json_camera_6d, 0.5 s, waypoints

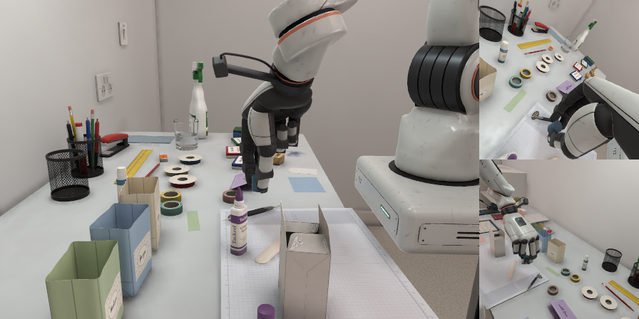R 36 32 713, -2 96 29, -19 -29 94, 15, tips 22 47 176, 33 84 178, 9 81 177, -14 61 79, -31 60 73. Camera 340, 1 -96 -29
{"arm": {"position": [0.036, 0.032, 0.713], "rotation": [-0.981, 0.037, -0.189, -0.191, -0.291, 0.937], "gripper": 0.015, "thumb": [0.022, 0.047, 0.176], "index": [0.033, 0.084, 0.178], "middle": [0.009, 0.081, 0.177], "ring": [-0.014, 0.061, 0.079], "little": [-0.031, 0.060, 0.073]}}

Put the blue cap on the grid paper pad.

{"arm": {"position": [0.046, 0.101, 0.729], "rotation": [-0.983, 0.048, -0.177, -0.183, -0.278, 0.943], "gripper": 0.001, "thumb": [0.022, 0.055, 0.174], "index": [0.033, 0.079, 0.177], "middle": [0.009, 0.078, 0.176], "ring": [-0.015, 0.061, 0.079], "little": [-0.030, 0.059, 0.073]}}
